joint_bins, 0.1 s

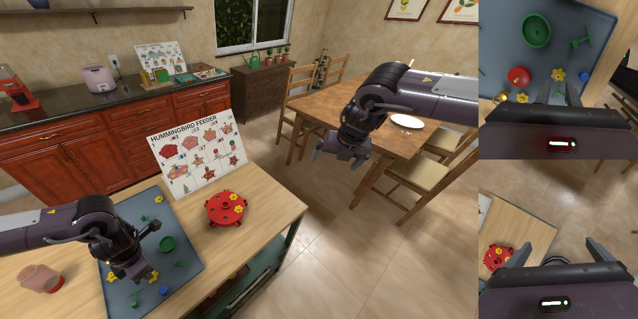R joints 134 52 -131 100 -73 9 155, 549 -340 283, 27 -11 -96, -38 -92 -1, 110. L joints 99 66 -124 126 -66 -12 -78, 341 261 69, 0 0 -100, -71 -71 0, 30. Torso joints 779. Base. Camera 139 -6 678, 75 -5 -66, -7 -100 0

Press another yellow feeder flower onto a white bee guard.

128 128 128 128 128 128 128 255 128 127 128 127 128 128 129 69 128 128 128 128
